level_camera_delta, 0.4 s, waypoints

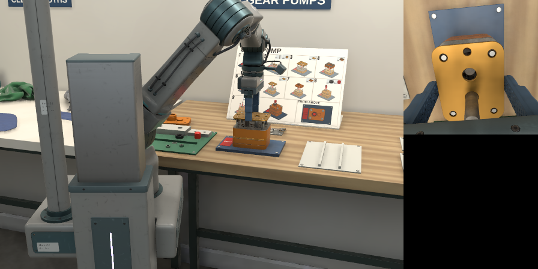R 154 386 1400, 0 100 0, -32 0 -95, 84. Camera 492, 0 31 95, 100 1 0

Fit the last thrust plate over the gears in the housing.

R500510500500501500490
